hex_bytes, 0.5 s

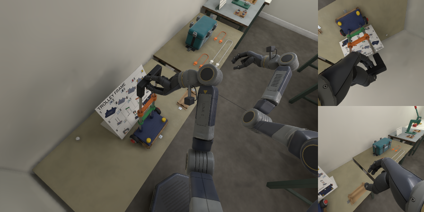R 493 588 630, -64 77 5, 8 0 100, 34, tips 15 22 125, 24 71 125, 6 72 125, -10 40 66, -22 39 60. L 3 476 381, -94 0 33, 0 -100 1, 18, tips 15 -30 124, 23 -63 125, 6 -63 124, -10 -43 56, -22 -41 51. Base. Camera 1016, 9 87 49, 99 -10 0

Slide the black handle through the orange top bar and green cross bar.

800800800800800800A488008008008008008008008008008008008008008008008066C5800800800800F76800800800800800800800800800800800800800800800800800800
